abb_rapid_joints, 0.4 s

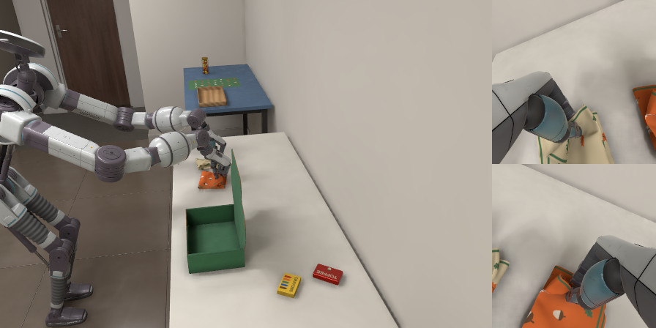R joints 92 26 -75 68 51 -64 58, 925 -98 30, -13 17 -98, 97 -18 -17, 0, tips 22 48 154, 26 66 156, 9 56 79. L joints 78 17 -45 66 34 -74 43, 928 85 29, -16 -18 -97, -97 -15 18, 0, tips 21 -50 154, 24 -68 156, 9 -56 79. Torso joints 465. Base. Camera 795 -1890 1041, 13 87 -47, 99 -16 -3
T_ROB_R: MoveAbsJ [91.6,26.1,-74.8,67.8,51.1,-63.7,58.3], vmax, fine, tool0;
T_ROB_R: g_MoveTo 0.0;
T_ROB_R: Set_thumb [21.6,47.7,154.1];
T_ROB_R: Set_index [26.0,65.9,155.5];
T_ROB_R: Set_middle [8.6,56.0,78.7];
T_ROB_L: MoveAbsJ [78.2,17.2,-45.2,65.6,33.9,-74.3,43.2], vmax, fine, tool0;
T_ROB_L: g_MoveTo 0.0;
T_ROB_L: Set_thumb [21.1,-49.9,154.4];
T_ROB_L: Set_index [24.4,-68.2,155.9];
T_ROB_L: Set_middle [8.9,-56.3,78.8];
Set_torso [465.2];
Set_base [0.0,0.0,0.0];

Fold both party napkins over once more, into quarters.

T_ROB_R: MoveAbsJ [91.6,26.0,-74.8,67.6,51.1,-63.6,58.2], vmax, fine, tool0;
T_ROB_R: g_MoveTo 9.6;
T_ROB_R: Set_thumb [21.0,36.8,153.0];
T_ROB_R: Set_index [22.7,80.2,154.6];
T_ROB_R: Set_middle [8.6,54.5,91.6];
T_ROB_L: g_MoveTo 9.1;
T_ROB_L: Set_thumb [21.3,-36.5,153.3];
T_ROB_L: Set_index [23.0,-79.0,155.6];
T_ROB_L: Set_middle [8.5,-53.8,92.6];
Set_base [-0.2,0.0,0.0];
